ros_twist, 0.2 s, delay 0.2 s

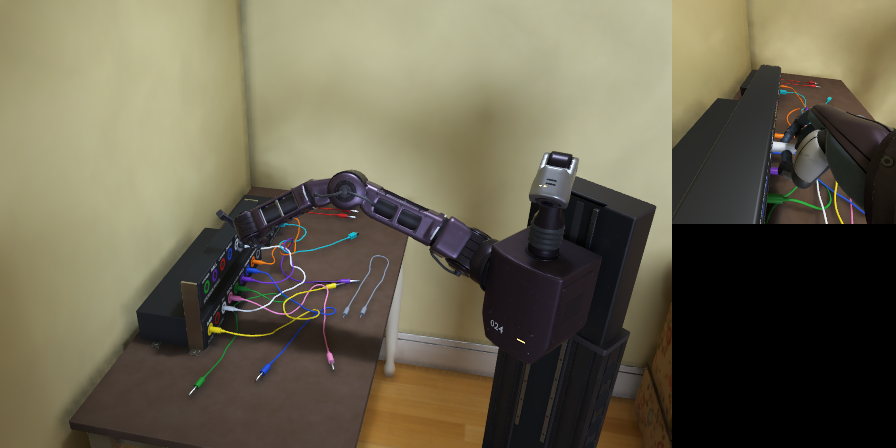R 332 -716 159, 19 -51 -84, -93 -36 0, 0, tips 8 32 89, 16 48 92, 6 38 53, -9 37 47, -19 35 43. Base. Camera 1089 593 1054, -56 -67 -48, -77 63 1

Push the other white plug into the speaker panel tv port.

twist: {linear: {x: 0.000, y: -0.002, z: 0.003}, angular: {x: -0.01, y: -0.03, z: 0.17}}
gripper: {position: 0.000}
thumb: {thumb_x: 0.000, thumb_y: 0.000, thumb_z: 0.000}
index: {index_x: 0.000, index_y: 0.000, index_z: 0.000}
middle: {middle_x: 0.000, middle_y: 0.000, middle_z: 0.000}
ring: {ring_x: 0.000, ring_y: 0.000, ring_z: 0.000}
little: {little_x: 0.000, little_y: 0.000, little_z: 0.000}
cmd_vel: {linear: {x: 0.000, y: 0.000}, angular: {z: 0.00}}
